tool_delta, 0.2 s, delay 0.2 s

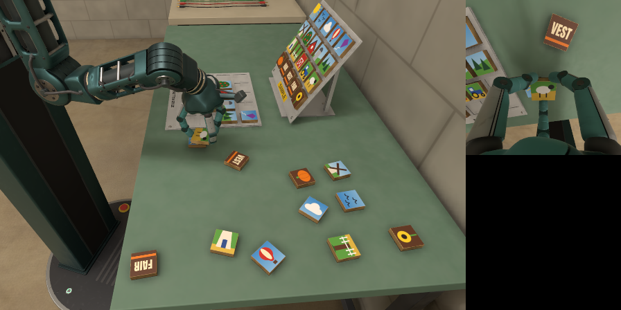R -54 496 595, 11 99 4, -66 10 -74, 44, tips 0 -20 153, 17 10 154, -44 26 153. Base. Camera 1378, 1 69 72, 100 -1 0

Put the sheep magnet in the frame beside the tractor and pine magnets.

R435420513505502474486t500502499i498498499m507496499 B500500500
